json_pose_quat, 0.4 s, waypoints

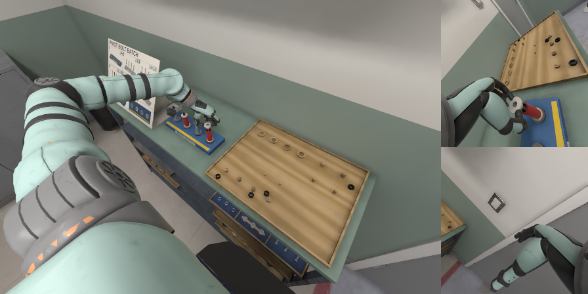R 406 -351 507, 0 0 -100, 100 0 0, 81, tips 13 -10 103, 18 89 104, 3 90 105. L 429 428 103, 0 0 -100, -61 79 0, 12, tips 14 -21 90, 14 -56 91, 5 -35 56. Base. Head 40 47. Camera 98 52 582, 45 44 -77, 64 -76 -6
{"right": {"position": [0.406, -0.351, 0.507], "rotation": [0.001, -0.707, -0.707, 0.001], "gripper": 0.081, "thumb": [0.013, -0.010, 0.103], "index": [0.018, 0.089, 0.104], "middle": [0.003, 0.090, 0.105]}, "left": {"position": [0.429, 0.428, 0.103], "rotation": [0.001, -0.324, 0.946, -0.001], "gripper": 0.012, "thumb": [0.014, -0.021, 0.090], "index": [0.014, -0.056, 0.091], "middle": [0.005, -0.035, 0.056]}, "base": [0.000, 0.000, 0.000], "head": [0.701, 0.819]}

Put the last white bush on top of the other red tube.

{"right": {"position": [0.405, -0.351, 0.507], "rotation": [0.002, -0.707, -0.707, 0.000]}, "left": {"position": [0.429, 0.429, 0.096], "rotation": [0.001, -0.323, 0.946, -0.001], "gripper": 0.010, "thumb": [0.014, -0.022, 0.089], "index": [0.015, -0.053, 0.091]}}
